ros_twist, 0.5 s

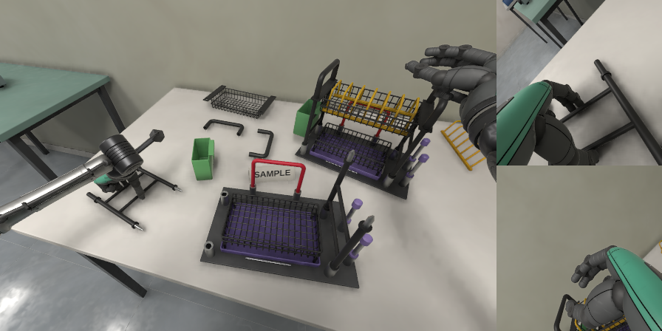R 536 -293 362, 88 48 -5, 48 -86 17, 25, tips 15 27 124, 23 67 125, 6 67 125, -10 40 66, -22 39 59. L 542 336 14, 1 0 -100, -49 -87 -1, 65, tips 15 -6 124, 24 -86 125, 6 -86 125, -9 -40 66, -21 -39 59. Base. Head 0 34. Camera 167 0 486, 71 0 -71, 0 -100 0

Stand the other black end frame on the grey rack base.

right_twist: {linear: {x: 0.000, y: 0.000, z: 0.000}, angular: {x: 0.00, y: 0.00, z: 0.00}}
right_gripper: {position: 0.025}
right_thumb: {thumb_x: 0.000, thumb_y: 0.000, thumb_z: 0.000}
right_index: {index_x: 0.000, index_y: 0.000, index_z: 0.000}
right_middle: {middle_x: 0.000, middle_y: 0.000, middle_z: 0.000}
right_ring: {ring_x: 0.000, ring_y: 0.000, ring_z: 0.000}
right_little: {little_x: 0.000, little_y: 0.000, little_z: 0.000}
left_twist: {linear: {x: 0.000, y: 0.000, z: 0.000}, angular: {x: 0.00, y: 0.00, z: 0.00}}
left_gripper: {position: 0.048}
left_thumb: {thumb_x: 0.000, thumb_y: -0.014, thumb_z: 0.000}
left_index: {index_x: -0.001, index_y: 0.009, index_z: 0.000}
left_middle: {middle_x: 0.000, middle_y: 0.008, middle_z: -0.002}
left_ring: {ring_x: 0.000, ring_y: 0.000, ring_z: -0.013}
left_little: {little_x: 0.001, little_y: -0.003, little_z: -0.009}
cmd_vel: {linear: {x: 0.000, y: 0.000}, angular: {z: 0.000}}
head: {pan: 0.00, tilt: 0.00}
